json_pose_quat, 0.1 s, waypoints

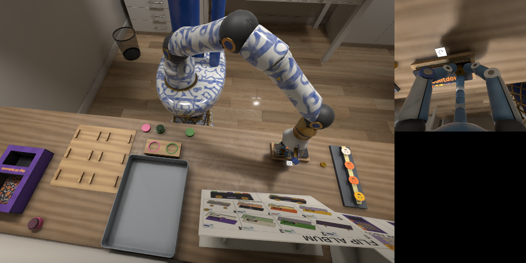R 361 469 52, 1 -1 -100, -66 -75 0, 16, tips 0 -16 146, 14 8 146, -14 8 146. Base. Camera 682 168 746, -47 -8 -88, -12 99 -2
{"arm": {"position": [0.361, 0.469, 0.052], "rotation": [0.002, 0.937, -0.351, 0.003], "gripper": 0.016, "thumb": [0.000, -0.016, 0.146], "index": [0.014, 0.008, 0.146], "middle": [-0.014, 0.008, 0.146]}, "base": [0.000, 0.000, 0.000]}

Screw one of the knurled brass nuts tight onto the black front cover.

{"arm": {"position": [0.362, 0.469, 0.053], "gripper": 0.001, "thumb": [0.000, -0.006, 0.141], "index": [0.002, 0.000, 0.139], "middle": [-0.001, 0.000, 0.139]}}
